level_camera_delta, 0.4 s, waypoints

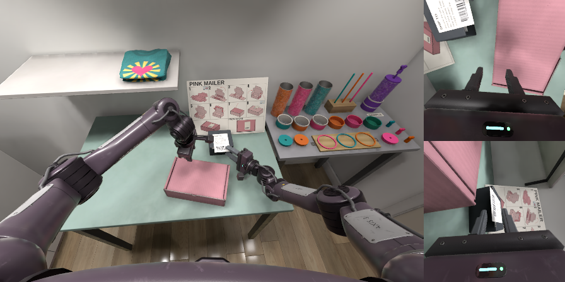R 80 705 496, -69 16 71, -1 -98 21, 30. L -88 627 430, 4 98 20, -18 21 -96, 47. Base. Camera 785, 0 78 62, 100 0 0

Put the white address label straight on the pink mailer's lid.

R496501504500500499500 L500500500 B500500500
